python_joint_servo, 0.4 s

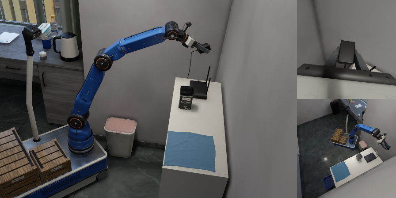R joints 43 18 47 18 58 155, 949 -614 1243, 78 -38 -50, -39 -92 9, 49. Camera -439 -1791 2121, 51 63 -59, 80 -59 6
arm.servo_j([0.759, 0.309, 0.816, 0.320, 1.009, 2.707])
arm.gripper.move(0.049)

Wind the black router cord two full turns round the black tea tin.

arm.servo_j([0.759, 0.310, 0.815, 0.320, 1.010, 2.707])
arm.gripper.move(0.040)
